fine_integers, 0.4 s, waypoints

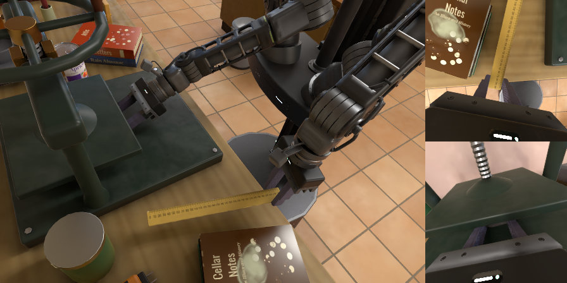R 715 27 57, 89 10 -45, 12 -99 0, 54. L 419 373 73, 13 -3 -99, -19 -98 0, 33. Camera 735 571 637, -34 -53 -78, -90 42 10
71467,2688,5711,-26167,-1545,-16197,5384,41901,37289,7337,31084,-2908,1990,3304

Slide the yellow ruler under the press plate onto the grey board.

64638,-5794,8267,-26966,-1564,-14969,5381,42955,28891,7554,31280,-1267,2024,0
